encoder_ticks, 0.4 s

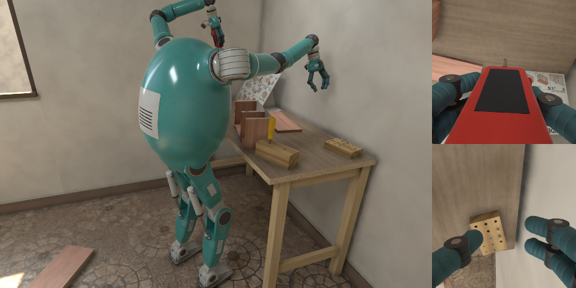R joints 92 2 37 33 -42 -104 13, 652 -211 1030, 11 -31 -94, 95 -25 19, 38, tips 0 -28 145, 12 27 146, -12 27 147. L joints 131 94 -92 106 -71 94 115, 421 350 1230, 31 3 -95, 21 97 10, 35, tips 0 25 144, 12 -26 146, -12 -26 146. Torso joints 485. Base. Camera -631 -969 1325, 56 72 -41, 79 -62 1
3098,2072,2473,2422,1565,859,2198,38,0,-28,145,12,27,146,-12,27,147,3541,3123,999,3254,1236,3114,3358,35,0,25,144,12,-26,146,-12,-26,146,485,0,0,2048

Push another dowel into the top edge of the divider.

3099,2071,2473,2421,1564,860,2199,38,0,-29,145,12,27,146,-12,27,147,3541,3124,999,3252,1237,3115,3356,20,0,-19,119,12,13,128,-12,14,126,485,20,-34,2062
